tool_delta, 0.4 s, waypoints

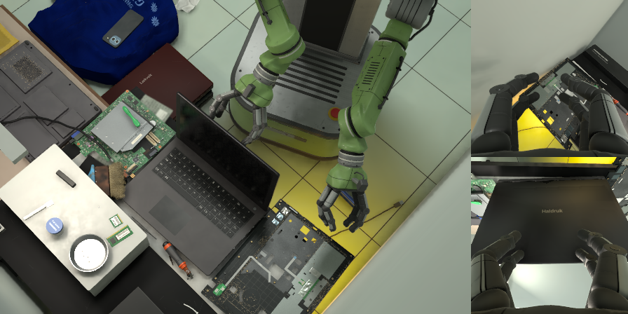R 39 1435 683, -48 69 -54, 75 0 -66, 90, tips 18 -53 146, 18 53 147, -18 54 146, -18 -54 146. L 302 1459 440, -10 60 -79, -98 -21 -4, 34, tips 18 25 147, 18 -25 147, -18 -25 147, -18 25 147. Camera 1671, 3 92 39, 100 -3 0

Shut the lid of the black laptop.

R498500503500500500501t500500500i500500500m500499501r500502501 L500499501500501500501i500500500m500500500r500500500
